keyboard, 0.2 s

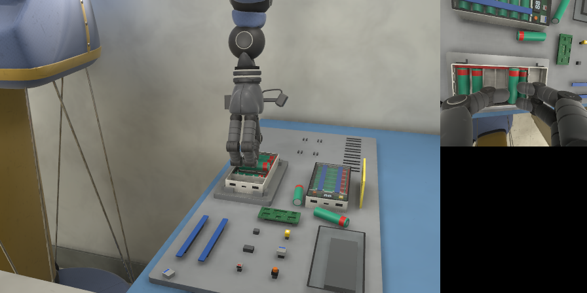R 62 380 877, 2 97 -22, -31 -21 -93, 11, tips 0 -19 159, 15 14 160, -15 14 160. Base. Camera 433, 0 36 93, 100 0 0

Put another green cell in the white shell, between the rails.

> a3 f2 w1 x11
